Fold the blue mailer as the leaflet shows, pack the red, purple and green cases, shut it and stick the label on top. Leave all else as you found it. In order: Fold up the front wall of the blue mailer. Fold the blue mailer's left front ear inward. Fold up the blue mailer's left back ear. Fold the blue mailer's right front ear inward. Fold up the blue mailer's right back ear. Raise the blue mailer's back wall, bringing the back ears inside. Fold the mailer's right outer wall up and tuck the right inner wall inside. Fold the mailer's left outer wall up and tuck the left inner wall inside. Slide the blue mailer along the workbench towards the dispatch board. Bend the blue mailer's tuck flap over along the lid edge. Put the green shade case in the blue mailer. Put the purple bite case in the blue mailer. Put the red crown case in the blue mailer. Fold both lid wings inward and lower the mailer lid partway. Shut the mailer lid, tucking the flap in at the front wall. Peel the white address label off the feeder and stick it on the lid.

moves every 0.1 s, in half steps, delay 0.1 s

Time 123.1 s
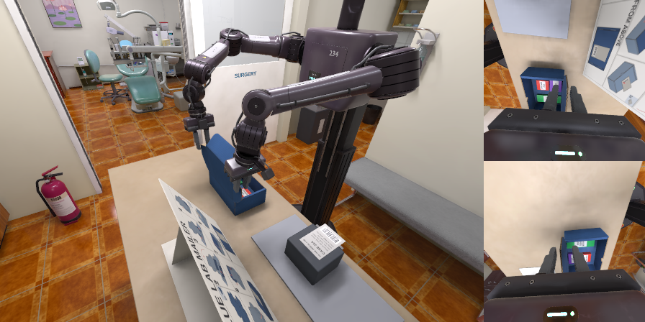C534 R466619446511598482585500553023e493529523 L504619384490598518415501448008e584527376

hold
hold
R502498501499502502500 L504498501499496502500
R511498504499520502500 L508498507499480502500
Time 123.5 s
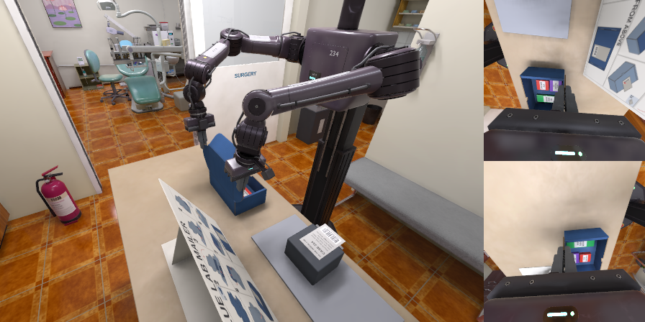C534 R467619446511598482585500552002e493529523 L505619385489598518415500447002e585527375

R520498509497538503500e496504532 L516498516499462504500
R527500508497544503500 L519498521498454506500
R527500507497546503500 L519500521500454506500
R527502507497548503500 L517502520501454504500
